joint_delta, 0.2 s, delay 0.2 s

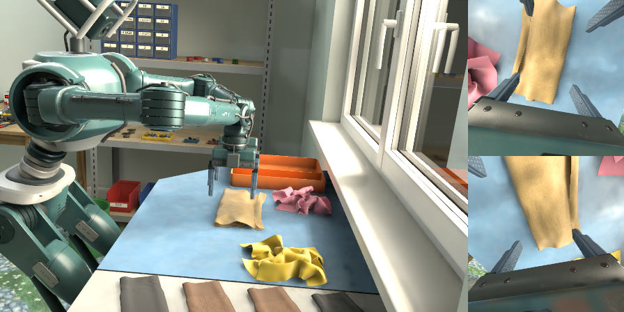R joints 96 24 -103 92 93 -84 -22, 474 -91 811, 0 -9 -100, 100 0 0, 100. L joints 85 30 -90 94 94 -70 -28, 476 34 811, 0 -34 -94, -100 1 0, 100. Torso joints 268. Base. Camera 536 -1233 1242, -5 96 -28, 100 7 6

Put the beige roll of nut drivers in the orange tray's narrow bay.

R508548490535499506505500 L496456503473499499502500 B502513515
